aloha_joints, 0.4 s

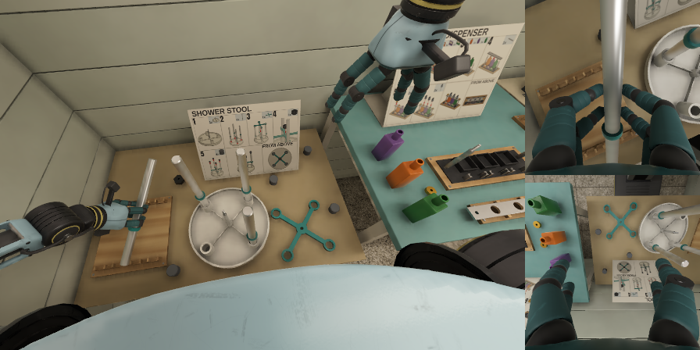R joints 147 62 -119 118 -57 98 142, 367 -242 512, 0 0 -100, 0 100 0, 112, tips 19 -66 131, 19 66 131, -19 66 131, -19 -66 131. L joints 22 93 -63 122 -127 29 -66, 384 342 163, 41 -19 -89, -42 -91 0, 19, tips 19 18 130, 19 -17 131, -19 -17 131, -19 18 131. Torso joints 739. Base. Camera 118 -10 750, 49 -8 -87, -15 -99 0
[0.377, 1.616, -1.108, 2.137, -2.210, 0.498, -1.160, 0.17, 0.019, 0.018, 0.130, 0.019, -0.017, 0.131, -0.019, -0.017, 0.131, -0.019, 0.018, 0.131, 2.565, 1.075, -2.079, 2.068, -1.003, 1.714, 2.487, 1.00, 0.019, -0.066, 0.131, 0.019, 0.066, 0.131, -0.019, 0.066, 0.131, -0.019, -0.066, 0.131, 0.739, 0.000, 0.000, 0.000]

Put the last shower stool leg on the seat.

[0.550, 1.742, -1.569, 2.171, -2.304, -0.255, -1.457, 0.04, 0.019, 0.005, 0.125, 0.019, 0.007, 0.120, -0.019, 0.006, 0.120, -0.019, -0.006, 0.120, 2.565, 1.075, -2.079, 2.068, -1.004, 1.714, 2.487, 1.00, 0.019, -0.066, 0.131, 0.019, 0.066, 0.131, -0.019, 0.066, 0.131, -0.019, -0.066, 0.131, 0.739, 0.000, 0.000, 0.000]
